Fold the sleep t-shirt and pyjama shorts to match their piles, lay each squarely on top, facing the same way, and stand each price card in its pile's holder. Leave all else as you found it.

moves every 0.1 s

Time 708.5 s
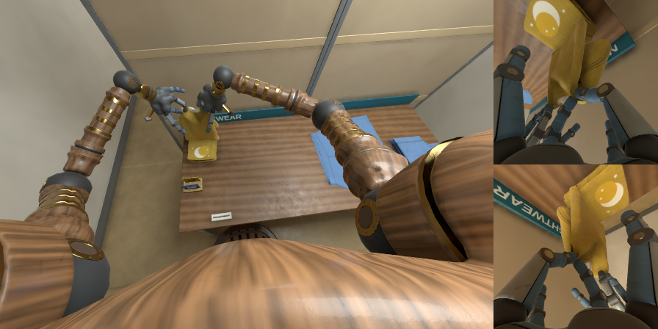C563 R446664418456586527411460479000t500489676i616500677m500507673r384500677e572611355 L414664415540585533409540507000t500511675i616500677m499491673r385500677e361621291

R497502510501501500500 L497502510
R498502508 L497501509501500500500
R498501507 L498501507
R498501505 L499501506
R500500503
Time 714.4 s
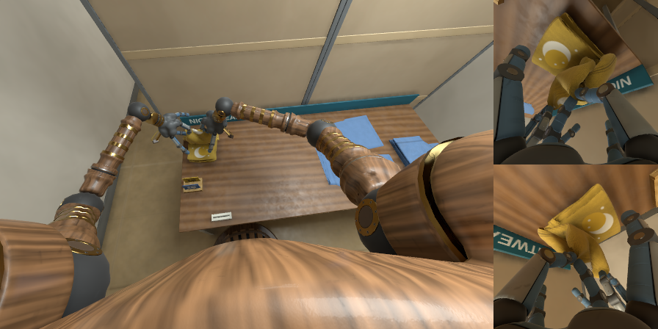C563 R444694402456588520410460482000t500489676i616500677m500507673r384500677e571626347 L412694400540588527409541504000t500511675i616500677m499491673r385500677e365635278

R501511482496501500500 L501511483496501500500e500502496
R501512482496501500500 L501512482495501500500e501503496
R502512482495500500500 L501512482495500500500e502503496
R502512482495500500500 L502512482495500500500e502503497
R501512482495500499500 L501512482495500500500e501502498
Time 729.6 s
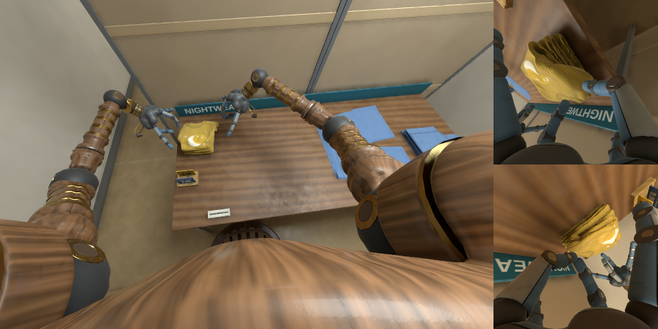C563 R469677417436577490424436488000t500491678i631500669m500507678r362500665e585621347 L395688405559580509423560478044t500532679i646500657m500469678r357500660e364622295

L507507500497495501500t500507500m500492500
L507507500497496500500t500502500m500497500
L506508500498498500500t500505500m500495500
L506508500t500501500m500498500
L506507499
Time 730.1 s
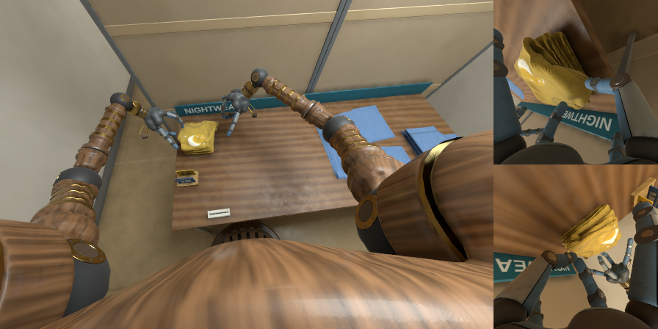C563 R469677417436577490424436488000t500491678i631500669m500507678r362500665e585621347 L398693406558581509424558471057t500539679i646500657m500462678r357500660e366624296

L505506499r497500497
L504506499500500501500t500496499i499500502m500505499r498500498
L504505500t500499500i500500501m500501500r497500497
L504504500t500496499i499500501m500505499r497500498
L503503499t500492497i495500504m500511496r501500500
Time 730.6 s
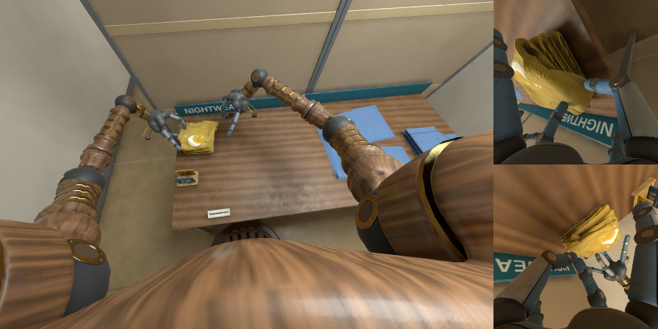C563 R469677417436577490424436488000t500491678i631500669m500507678r362500665e585621347 L400697406558581508424557471053t500536678i646500658m500464678r357500661e368625297

Lt500501501i501500499m500499501r497500497
Li503500497
Li506500494m500493503
L501499499t500502500i505500496m500495502
hold
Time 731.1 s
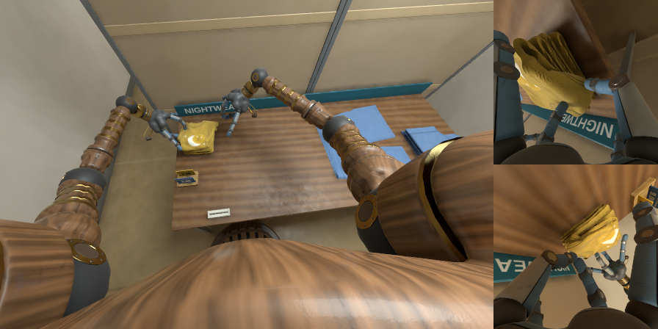C563 R469677417436577490424436488000t500491678i631500669m500507678r362500665e585621347 L400697406558581509424557471054t500537679i641500662m500463679r355500658e368625296

Lm499497501
Li504500496
Lm499499500
hold
Li504500496m500501499
Li503500497
Lm500501499
Lm500501500
hold
Lt500498500m500502500
L502499499501499497500t500496499i503500497m500506498r501500501
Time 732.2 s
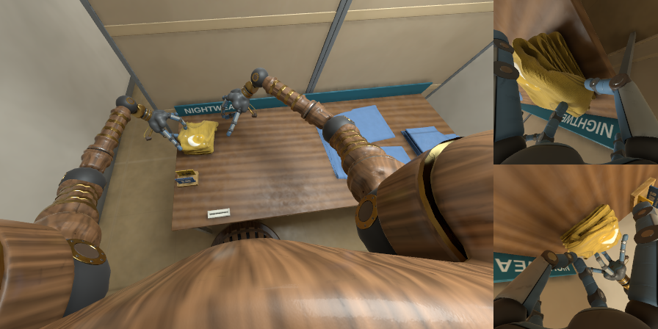C563 R469677417436577490424436488000t500491678i631500669m500507678r362500665e585621347 L400697406558581509424557471054t500537679i642500661m500463679r355500658e368625296

L503500499501499494500t500500501i504500496m500501500r499500500
L502501499501500493500t500498499m500503499
L503500499501500494500t500489495i502500498m500516493r504500503
L503500499501500494500t500478489i498500501m500531484r507500506
L503500499501500494500t500475486i495500504m500536478r509500507
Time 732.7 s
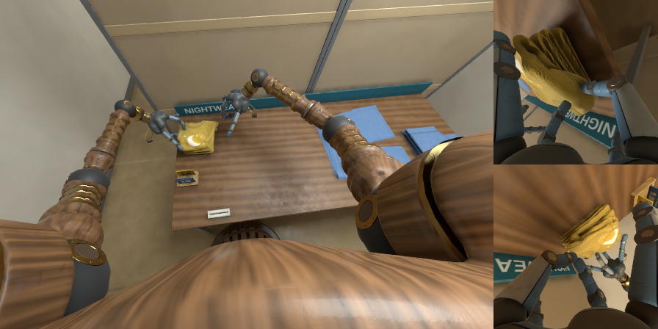C563 R469677417436577490424436488000t500491678i631500669m500507678r362500665e585621347 L401698407567574510431567471026t500524674i639500664m500479672r360500663e370627297

L502499499501499495500t500483491i494500505m500525485r507500505
L502499499500499496500t500491496i496500503m500513494r505500504
L502499499500500497500t500492497i497500502m501511495r502500501
L503498499500500498500t500490496i497500502m501514493
Lt500488496i497500502m500513495r500500499
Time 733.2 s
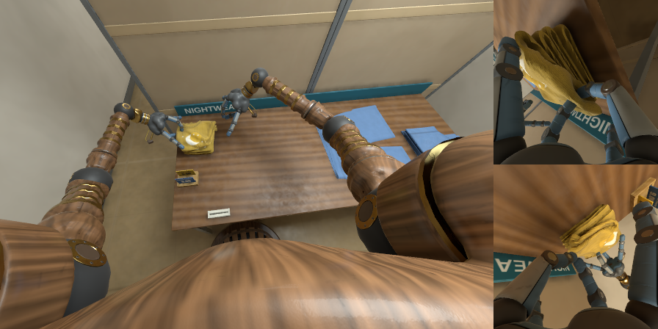C563 R469677417436577490424436488000t500491678i631500669m500507678r362500665e585621347 L402697407572568511437572471005t500516672i631500670m500492667r373500673e371628298

L504497499m500510497r497500498
L504496499t500493497i504500497m500502501r496500498
L503497499499499501500t500503502i512500490m500492506r487500491
L502497499499499500500t500508504i512500491m500485508r482500486
L502497499t500507504i511500491m500487508
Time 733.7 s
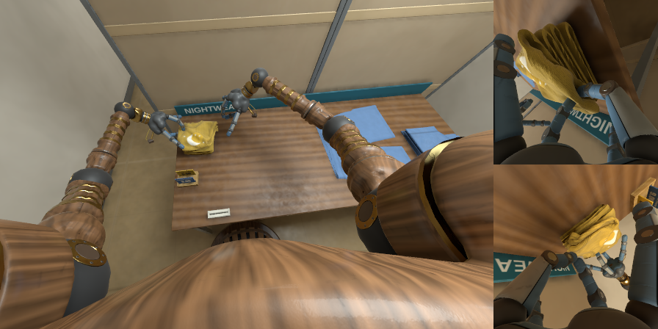C563 R469677417436577490424436488000t500491678i631500669m500507678r362500665e585621347 L403696407572569511437571470014t500518676i638500664m500485675r366500667e371628297

L503497499500500499500t500505503i508500494m501489506r490500492
L503498499500500498500t500501501m501498502r494500495
L503498499m500501500
L503498498500500498500t500499499m500504498
L503498498501499497500t500491496i497500502m500514493r501500500
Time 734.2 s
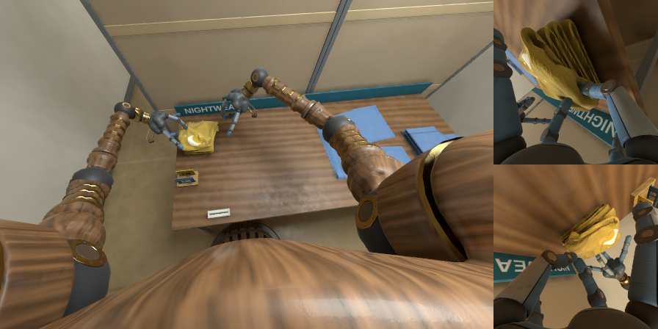C563 R469677417436577490424436488000t500491678i631500669m500507678r362500665e585621347 L404695407574566511439573470025t500522679i646500658m500478679r356500660e372628298

L503498499501499496500t500483491i493500506m500524486r503500502
L502498499501500495500t500476486i492500506m500533477r505500504
L502498499500500494500t500479486i492500506m500529478r506500504
L503499499500500494500i492500506r505500503
L503499499501500493500i492500505r503500502
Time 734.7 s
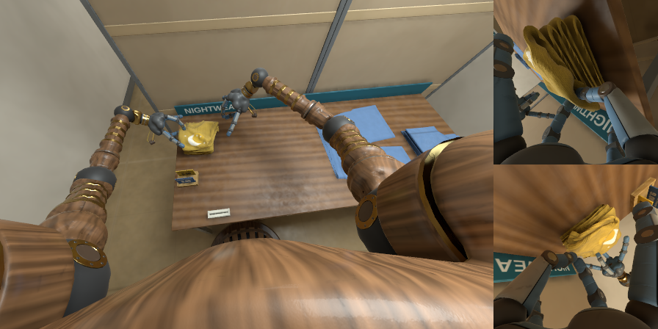C563 R469677417436577490424436488000t500491678i631500669m500507678r362500665e585621347 L405695407580559512447579470003t500512674i635500666m500489673r370500670e374628299

L502499499501499491500i492500505r500499500
L503499499501499490500i492500505r498500499
L503500499502500489500i492500505
L503500499502500490500i491500505
L503499498501500494500i491500504
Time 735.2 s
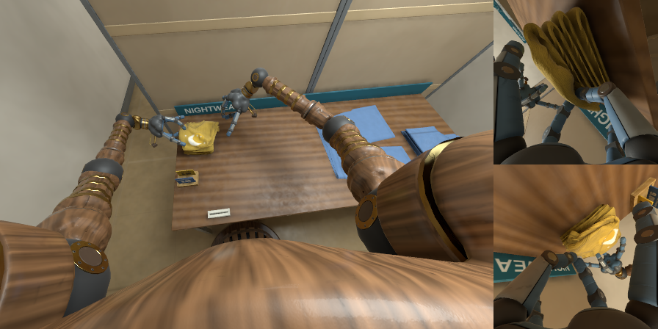C563 R469677417436577490424436488000t500491678i631500669m500507678r362500665e585621347 L406695408590542514463589472003t500512674i623500674m500489674r371500671e379626307

L502498498i493500503
hold
Li498500501
hold
hold
L502498497
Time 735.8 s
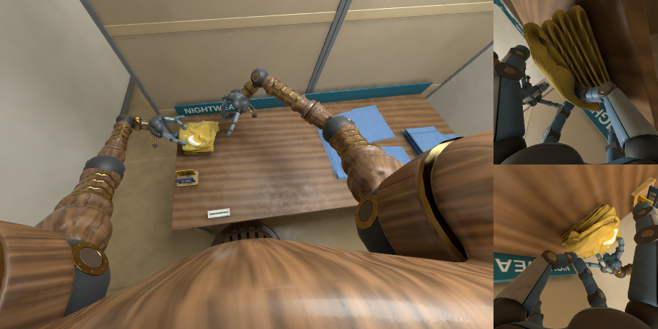C563 R469677417436577490424436488000t500491678i631500669m500507678r362500665e585621347 L406695408590541514464589472003t500512674i616500677m500489674r371500671e380626308

hold
hold
R497499498500500498500
R493499498500501496500
R491500498501502495500t500500499i504500497m500500499r498500498
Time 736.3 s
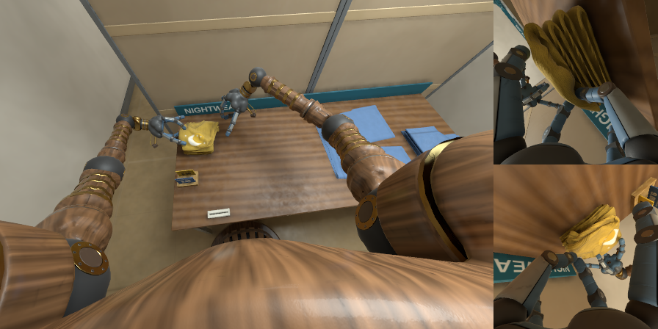C563 R467677417439578490422438489000t500491678i631500669m500507678r362500665e583620348 L406695407590541514464589472003t500512674i616500677m500489674r371500671e380626308

R490500498501502494500t500496500i511500492m500505500r494500495
R487500497501501492500t500493501i513500491m500510501r492500493
R485501496501502490500t500495501i510500492m500508501
R483501496501503489500t500494501i506500495m500508501
R482502496501503488500
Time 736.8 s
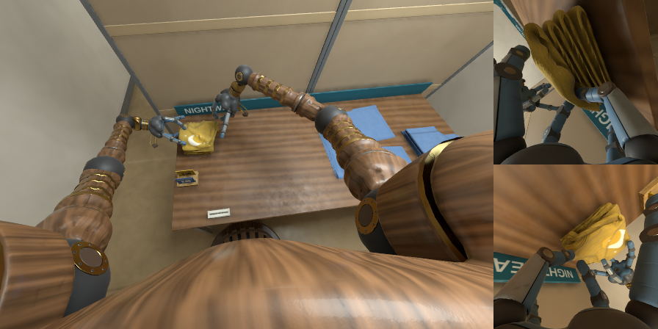C563 R460678416452587494413452491012t500484679i644500659m500516679r355500658e575614353 L406695407590541514464589472003t500512674i616500677m500489674r371500671e380626308

R481503496501503486500t500495500m500506500e464477516
R481505496501503485500t500497500m500503500e458476515
R482504497501504484500t500494500m500506500e453478512
R484505496501504483500t500497500m500503500e449479509
R487506497502504482500t500493500m500507500
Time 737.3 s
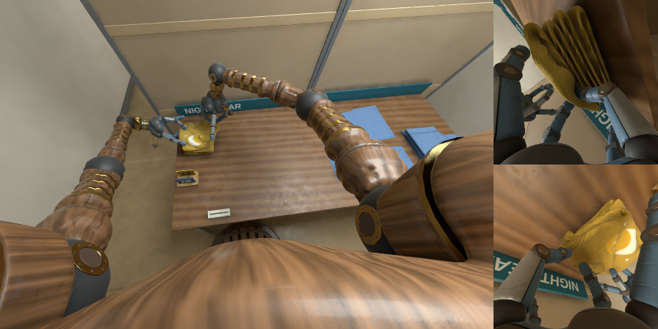C563 R451682415479598497402479497026t500477679i646500658m500523679r354500658e553602360 L406695407590541514464589472003t500512674i616500677m500489674r371500671e380626308

R491506498502503483500t500498500m500503500
R496506498502498488500t500496500m500505500
R500506499502492493500
R501507498501489496500
R501507498501488498500
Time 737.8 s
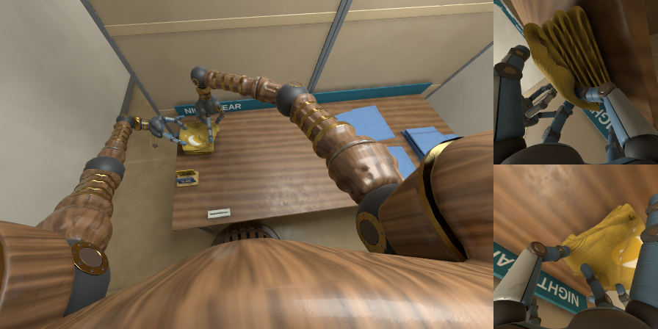C563 R449686415499600499401499489036t500472679i646500658m500528679r354500658e537598360 L406695407590541514464589472003t500512674i616500677m500489674r371500671e380626307

R501507499501489499500
R501506499500490499500
R501505498500492499500
R501504498501493499500
R501503499501494500500
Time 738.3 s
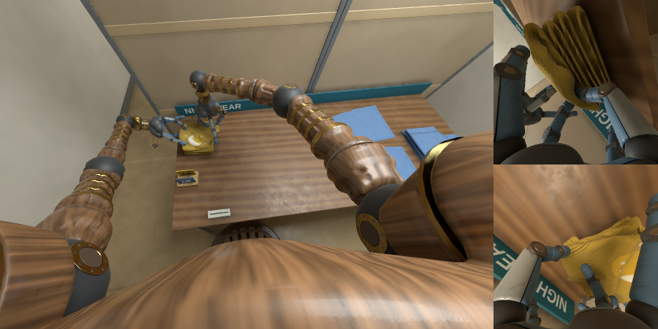C563 R449690414502600500404502471037t500472679i646500658m500528679r354500658e535598359 L406695407590541514464589472003t500512674i616500677m500489674r371500671e380626307

R501502499500495500500
R502501499
hold
hold
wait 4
R502498498
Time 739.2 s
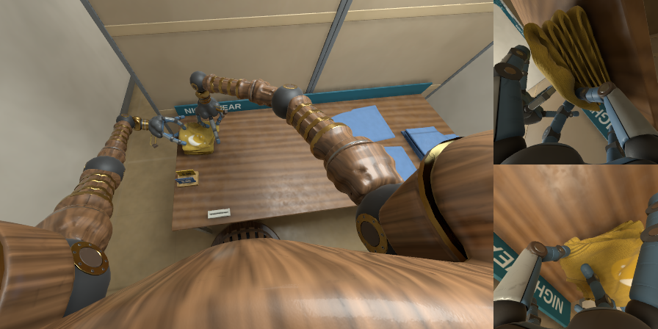C563 R449691415502600500406502467037t500472679i646500658m500528679r354500658e534599359 L406695407590541514464589472003t500512674i616500677m500489674r371500671e380626308

hold
hold
R501499499
hold
R502500499500501502500t500499500m500501500
R503501499499502505500
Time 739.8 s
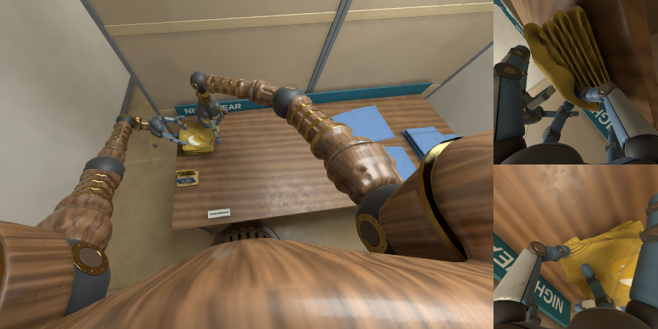C563 R449691415501600500405501468037t500472679i646500658m500529679r354500658e536599359 L406695407590541514464589472003t500512674i616500677m500489674r371500671e380626308

R504502499499502506500t500498500m500502500
R504501500499503507500t500499500m500501500e510504501
R503501500499503507500t500499500m500501500
R503502500499503507500t500499500m500501500
R503502499498503507500
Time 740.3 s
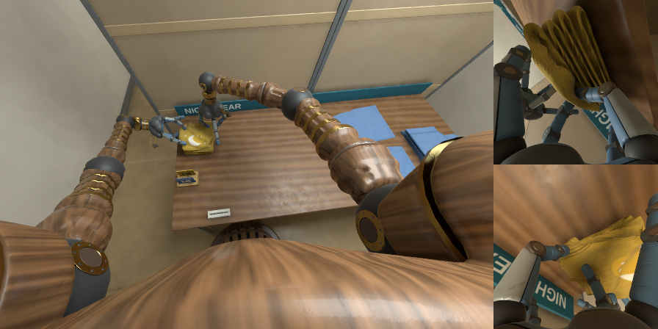C563 R449692415489599498404489473040t500470679i646500658m500530679r354500658e544602359 L406695407590541514464589472003t500512674i616500677m500489674r371500671e380626308

R502502499498502507500
R503502499499502507500t500499500m500501500
R503502499499503507500
R503502499498503508500
R502501500498503508500
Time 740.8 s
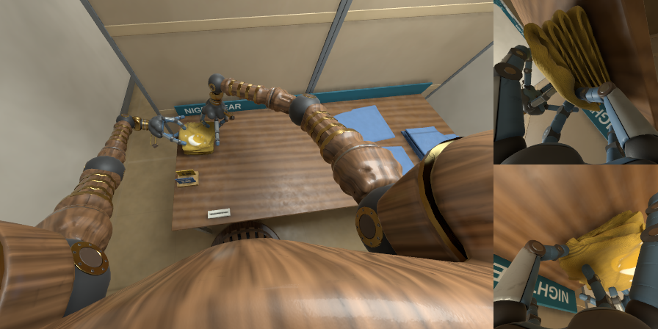C563 R450694415475597496406475478042t500469679i646500658m500531679r354500658e552608358 L406695407590541514464589472003t500512674i616500677m500489674r371500671e380626308

R502502499498503507500t500498500m500501500
R502502499498502507500
R502502499498502507500
R503502499498503507500t500499501
R502501500498503507500t500499501m500501500
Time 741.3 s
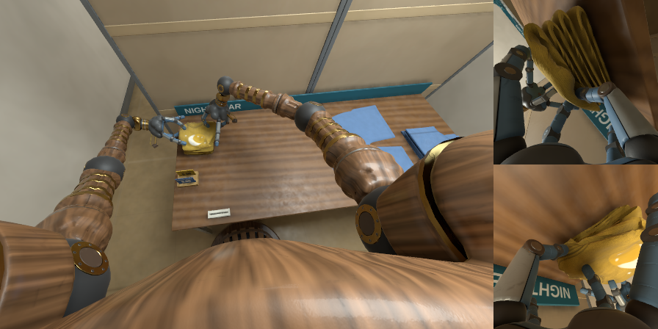C563 R450695415463593494409462484045t500467679i646500658m500532679r354500658e558614355 L406695407590541514464589472003t500512674i616500677m500489674r371500671e380626308

R502502500498503506500t500499501
R501502499498502506500
R501502499498502507500t500499500
R501502499497503508500t500500499
R501502499497503508500t500501500e503508495
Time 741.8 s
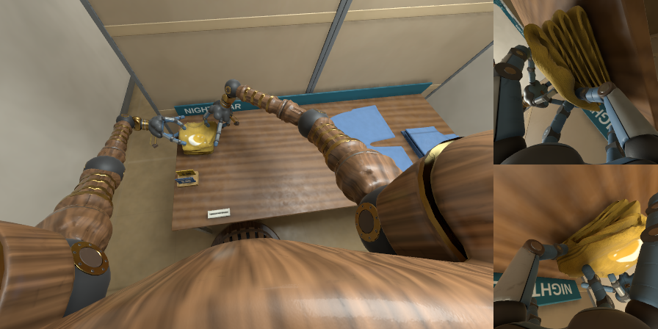C563 R450696415451587492414450491046t500466679i646500658m500532678r354500658e562619352 L406695407590541514464589472003t500512674i616500677m500489674r371500671e380626308

R500502499497502508500t500503499m500497499
R500502499498502508500t500508497i495500504m500490496r505500504
R500502499498502507500t500512494i493500506m500483492r508500506
R500500498t500511495i492500506m500485493r508500506
Rt500506498i492500506m500493497r508500506
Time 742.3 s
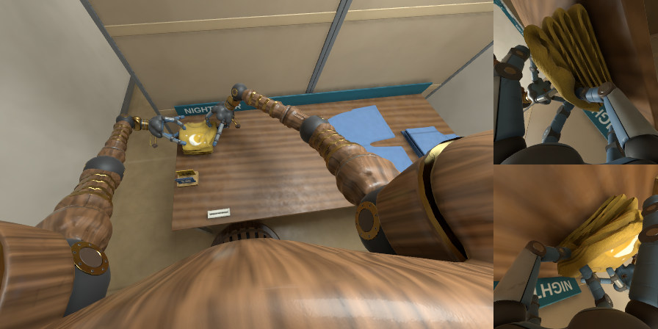C563 R449697415441580490420440496025t500476675i640500663m500521673r361500663e564623349 L406695407590541514464589472003t500512674i616500677m500489674r371500671e380626308

Rt500501500i492500506m500499500r508500506
Rt500498502i492500505m500503502r508500505
Rt500498502i492500505m500504503r508500505
Ri492500505r508500505
Rt500499501i494500504m500502501
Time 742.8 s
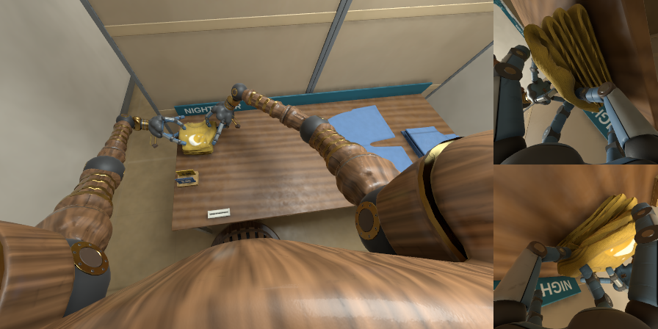C563 R449697415441580490420440496029t500474677i628500670m500524676r372500671e564623349 L406695407590541514464589472003t500511674i616500677m500489674r371500671e380626308

Rt500499501i499500501m500502501r501500501
Ri503500498r496500498
R500499499500501501500t500498501i507500496m500502501r493500496
R500499499499501503500t500498502i520500486m500504502r480500486 L503498498
R499499499499501504500t500497502i516500489r484500488
